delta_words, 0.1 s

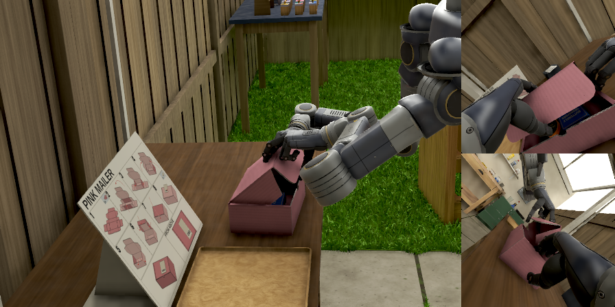R 105 744 1815, -40 71 -58, -8 -66 -75, 50, tips 15 14 124, 21 79 125, 4 79 125, -13 80 122, -28 82 109. L 92 673 1650, -48 87 12, 84 50 -21, 83, tips 15 0 126, 24 -97 127, 6 -97 126, -10 -42 59, -22 -41 54. Base. Camera 1595, -2 36 93, 100 7 0

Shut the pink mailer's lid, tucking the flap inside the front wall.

R down 8 away 1 tipaway 1 close 15t500500500i500478496m500500500r500500500l500500500 L left 2 down 1 away 1 tipaway 1 tipleft 4 close 8t500492500i500502500m500503500r499499498l500499499 B500500500
